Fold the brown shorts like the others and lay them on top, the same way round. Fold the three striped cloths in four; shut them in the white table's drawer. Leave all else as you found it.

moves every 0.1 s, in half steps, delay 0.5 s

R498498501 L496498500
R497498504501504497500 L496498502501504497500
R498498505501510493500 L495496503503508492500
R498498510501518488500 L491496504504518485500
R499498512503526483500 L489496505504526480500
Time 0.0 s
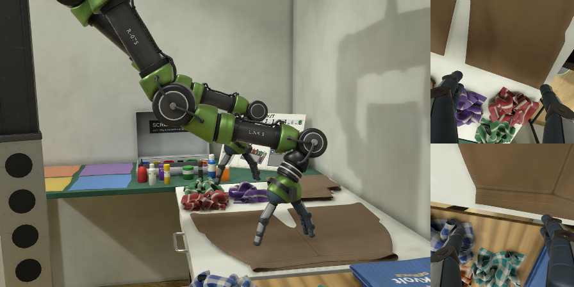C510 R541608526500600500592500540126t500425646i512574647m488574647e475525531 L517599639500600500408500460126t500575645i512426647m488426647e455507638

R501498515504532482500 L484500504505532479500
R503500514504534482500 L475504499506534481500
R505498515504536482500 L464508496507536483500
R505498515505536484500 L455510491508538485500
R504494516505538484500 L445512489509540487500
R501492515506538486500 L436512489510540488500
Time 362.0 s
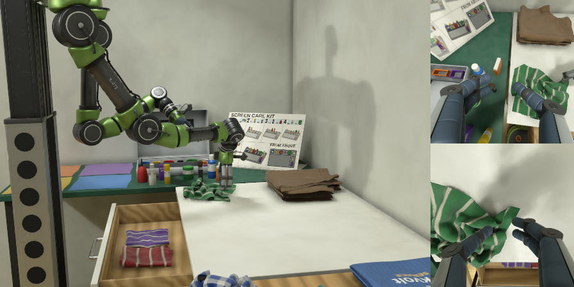C510 R505618690490600500523502403033t500475646i512525647m488524647e440553631 L477580750564574518517509402036t500527646i512474647m488475646e372566710

R495508494497486504500
R498512496499488503500
R496516497
R497518499
R497520499
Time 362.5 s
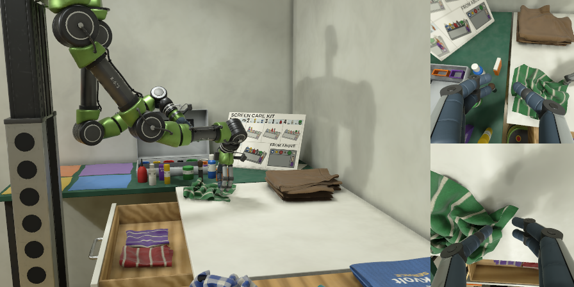C510 R505619688488599497534502406033t500475646i512525647m488524647e442551632 L477580750564574518517509402036t500527646i512474647m488475646e372566710

R498520501
R498520501
R498520501
R498520501
R498516501
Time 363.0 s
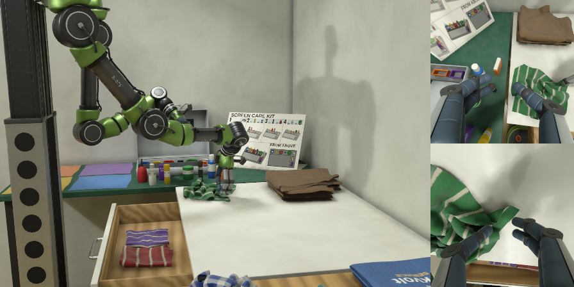C510 R504622688487599496540501409033t500475646i512525647m488524647e444550633 L477580750564574518517509402036t500527646i512474647m488475646e372566710

R498510501
hold
hold
hold
R499500498
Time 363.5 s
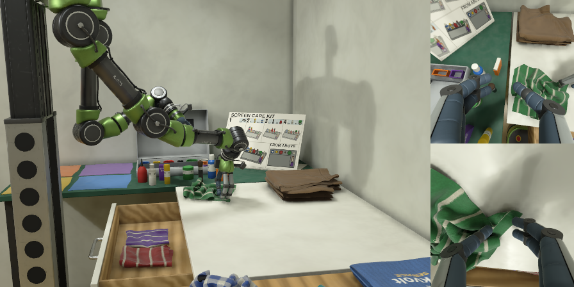C510 R504627688487599496540502409033t500475646i512525647m488524647e446548634 L477580750564574518517509402036t500527646i512474647m488475646e372566710

hold
R497502499
R497502499
R497502499
R497502499
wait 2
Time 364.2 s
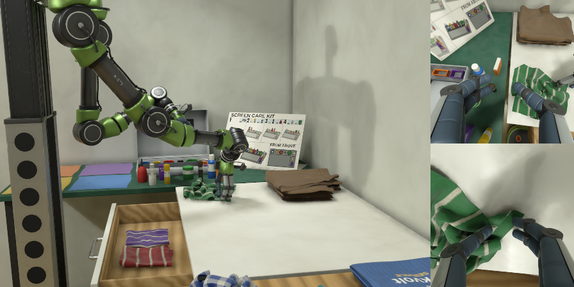C510 R504628688487599496540502409033t500475646i512525647m488524647e446548635 L477580750564574518517509402036t500527646i512474647m488475646e372566710

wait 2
R499502498498504501500
R499500498497514499500
R500500500497522499500
R501500502498528501500
R501502502500530500500t500499500
R503502501500532500500
R503502501500532500500
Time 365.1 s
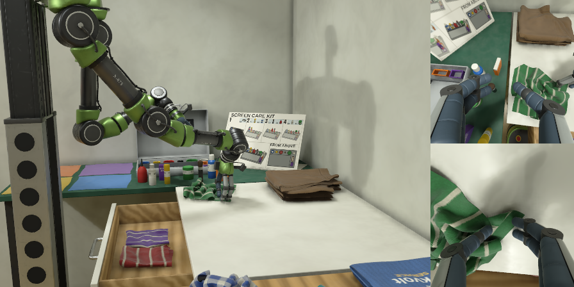C510 R504628688487599495540501408033t500475646i512525646m488524647e446548635 L477580750564574518517509402036t500527646i512474647m488475646e372566710

R504502503500530500500
R504502503500530500500
R504502500500530500500
R504502500500532500500
R504502500500532500500
